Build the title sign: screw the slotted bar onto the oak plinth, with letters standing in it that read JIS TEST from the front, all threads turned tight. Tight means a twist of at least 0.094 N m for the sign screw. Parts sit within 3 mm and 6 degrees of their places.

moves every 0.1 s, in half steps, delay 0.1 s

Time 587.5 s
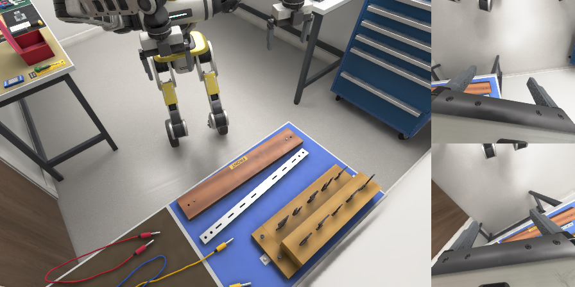C552 R455611408500600500597500526110e389568436 L549615443500600500597500526110e560564515

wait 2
L503500501496500502500
L505498502493500503500e504500518
L508498503487500506500e502496528
L509498505482500509500e505498539
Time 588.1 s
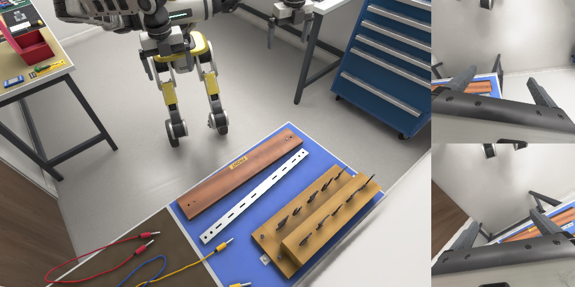C552 R455611408500600500597500526110e389568436 L550614444498600494597504526110e561564518

L511498504478502510500e507504548
L511496504475502512500e508508554
L507496501469502515500e510514559
L504496500466502518500e512520563
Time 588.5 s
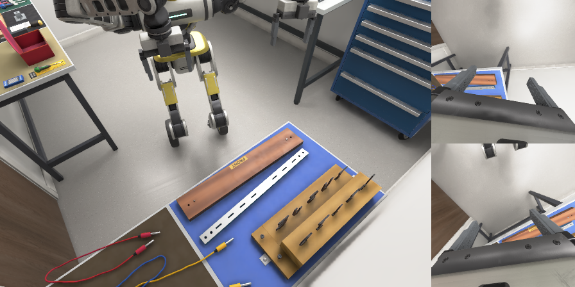C552 R455611408500600500597500526110e389568436 L552614444489596475596517523110e563565530

L499496498463502520500e512528563
L493494494460502519500e511534561
L487492491460504519500e511538557
L481490489461504521500e511542548
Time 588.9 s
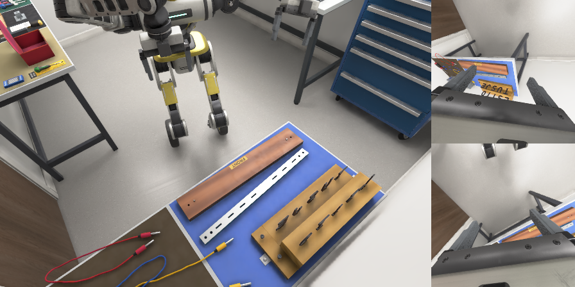C552 R455611408500600500597500526110e389568436 L551612443475583450592536513110e565572543

L478488486461504521500e512544543
L475486485462504518500e512544534
L471484485466504516500e510542526
L471482485470502516500e509540520
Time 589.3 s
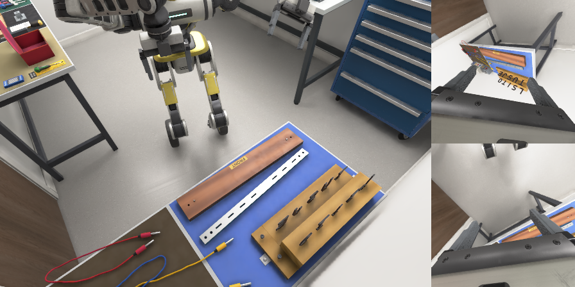C552 R455611408500600500597500526110e389568436 L545610440462561430586550498110e567582550

L474484488474502515500e509536514
L478486491478502510500
L481488493486502507500
L489492496491502504500
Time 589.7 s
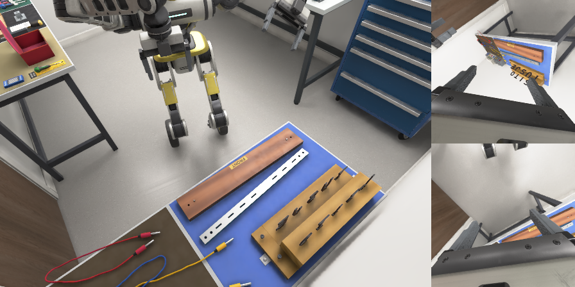C552 R455611408500600500597500526110e389568436 L541607438457547422582556488110e569587552

L495496498
L497498499498500501500
L500500500
hold
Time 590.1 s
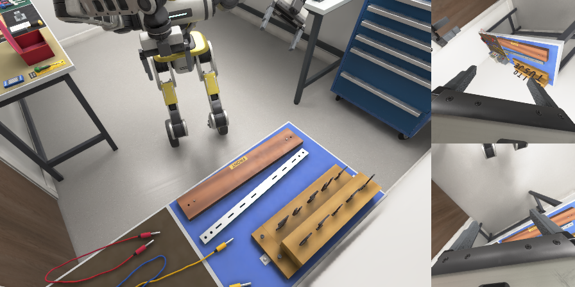C552 R455611408500600500597500526110e389568436 L539606438456543421581557486110e569589552

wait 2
L502502499
L503504501500502500500
L505508502499504498500e505518497
L506512504498506496500e507526497
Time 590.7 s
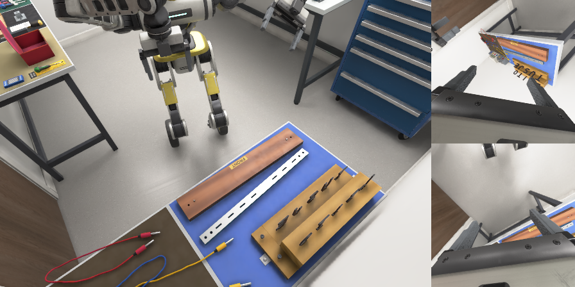C552 R455611408500600500597500526110e389568436 L540606438456543422581557485110e570591552

L504516505500510496500e509530496
L504518505500512496500e509532491
L503522501499514494500e511536486
L498528501498518492500e512540483
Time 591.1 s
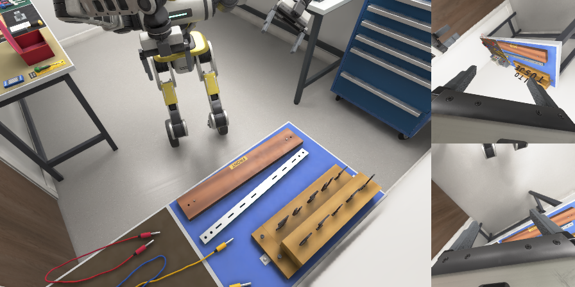C552 R455611408500600500597500526110e389568436 L541610439451544425582554479110e572598551

L491530500499522489500e514542473
L485532496501524488500e514540465
L480534494500528487500
L476538491500532482500
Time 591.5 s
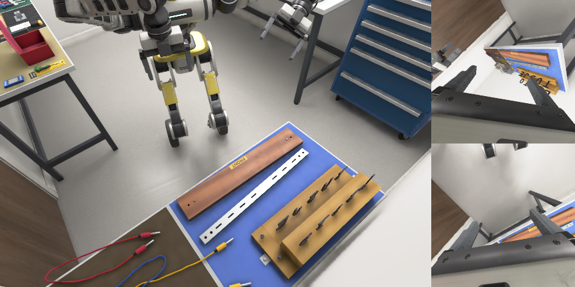C552 R455611408500600500597500526110e389568436 L539615438444548432581548467110e574604546

Re502500499 L470536492501534479500e511528444
L467534491501536475500e509516440
L464532490502542471500e508506432
Re500498500 L465532492503542470500e502496430
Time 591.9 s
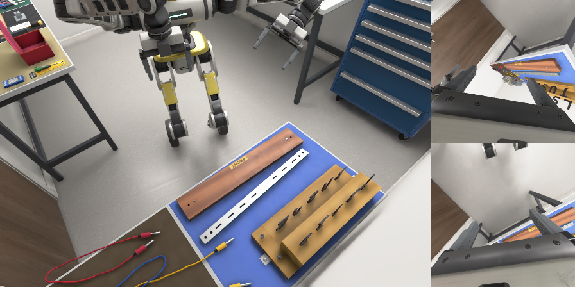C552 R455611408500600500597500526110e389568436 L534623437437557448577536447110e576610535

Re501500502 L472528493504542467500e499486432
Re501502502 L480522494503540463500e495478434
L487518495504538461500e492470435
L495512498505538460500e489462439
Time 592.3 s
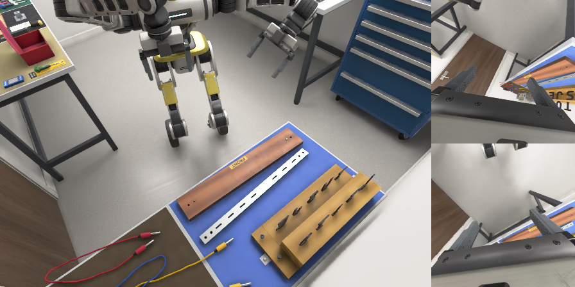C552 R455611408500600500597500526110e389568436 L527630435442576471561518423110e575606516

L504508498506534457500e486452447
L512502501506530457500e483448455
L521494501507526459500e482450462
L525488501508522461500e480450467
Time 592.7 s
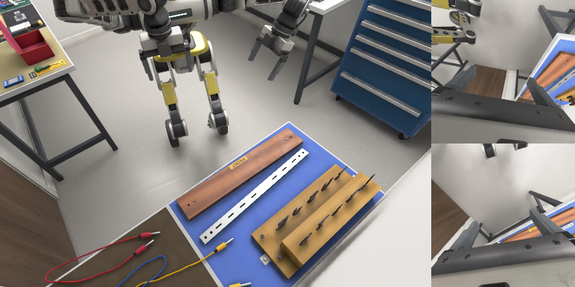C552 R455611408500600500597500526110e389568436 L528631435463592488544506410110e572596506

L527484501508518465500e480454472
L528482502507516468500e482458480
L526482503507512472500e482460486
L523482502504508476500e485464492
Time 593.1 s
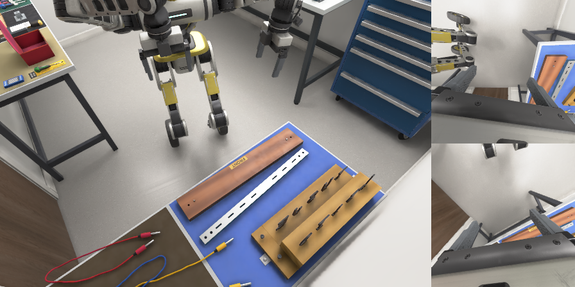C552 R455611408500600500597500526110e389568436 L534628435487599497532501405110e568586502

L519484502504506480500e488474494
L512488503503504488500e491482495
L507492501502502495500
L503496501501502497500
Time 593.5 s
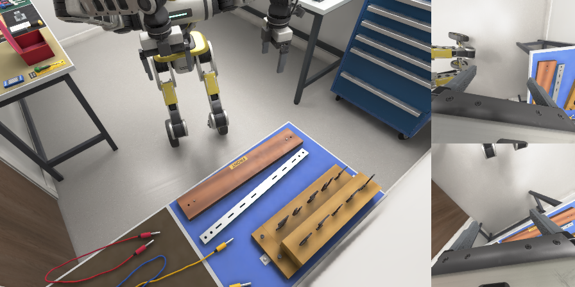C552 R455611408500600500597500526110e389568436 L538624436499600500529500404110e566582501

hold
L500500500
hold
B501500499
B506500493
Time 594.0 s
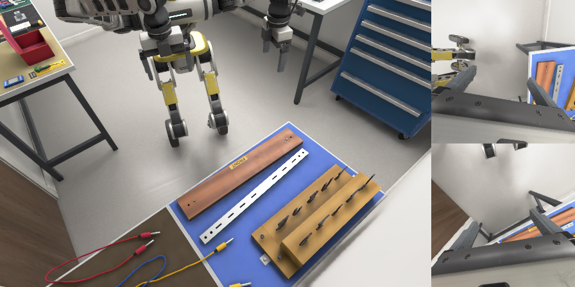C552 R455611408500600500597500526110e389568436 L538624436500600500528500404110e566582501

B516500480
L498502496 B527499465
R498502496 B538498452
B546498441
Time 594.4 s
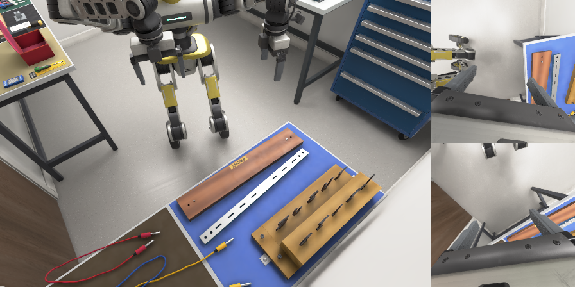C552 R448611400500600500598500519110e386568433 L533624421500600500521500402110e566582488

B552497433
R497502499 L499500498 B556496429
L497500499 B558496427
B556496428
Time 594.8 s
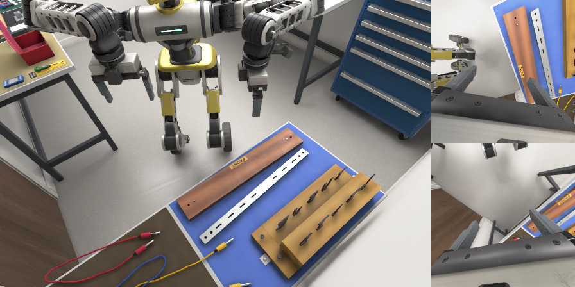C552 R423611377500600500600500495110e368568423 L510624377500600500498500400110e557582431

B552497432
R501498502 B546497440
B539498450
B530499462
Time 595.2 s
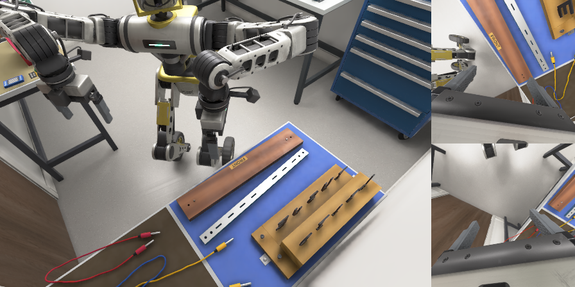C552 R400611363500600500597500477110e355568418 L485624347500600500480500402110e541582392

B519500476
R503498501 L504498503
L505498502 B503500504
B505500516
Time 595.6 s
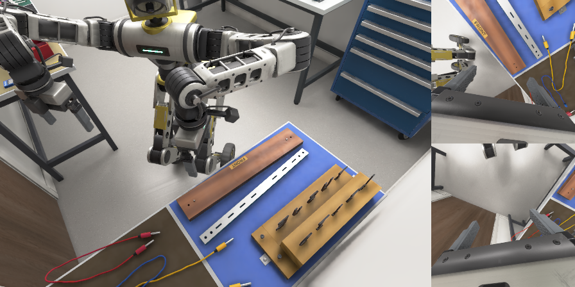C552 R394611360500600500596500473110e352568417 L480624341500600500476500403110e537582383

R501502497 B511500526
L500502500 B517500536
R502500499 B522501546
L502500499500498500500 B525501555
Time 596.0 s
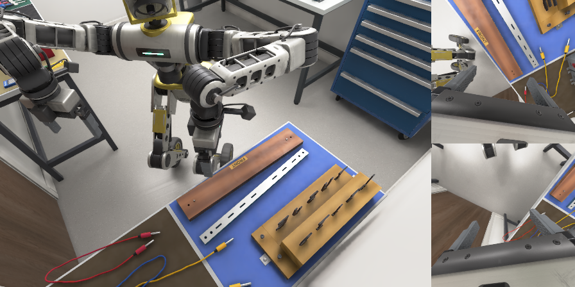C552 R404611349500600500599500484110e356568401 L491624339500600500486500401110e544582387

R504500498 B528502562
B531502568
B533502573
L500502500 B535502577
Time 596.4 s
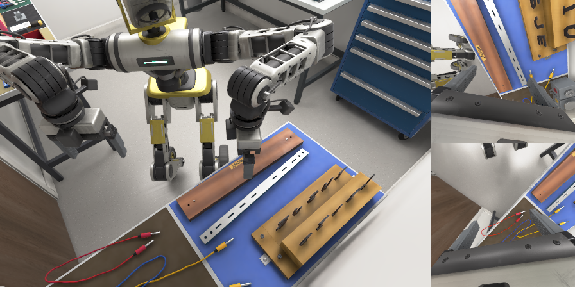C552 R427611330500600500600500504110e369568371 L514624338500600500507500400110e555582396

L501500502 B535503579
B535503580
B535503578
L500500500 B534502576
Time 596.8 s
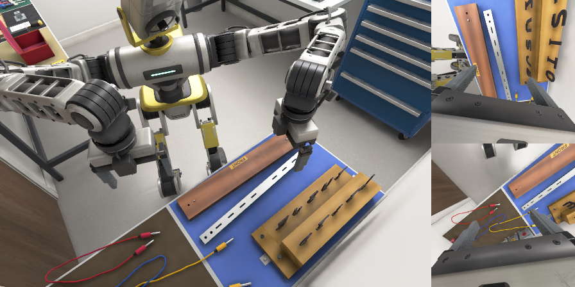C552 R457611314500600500596500527110e391568341 L540624344500600500531500405110e567582409

B532502572
B530502567
B527502560
B523501552
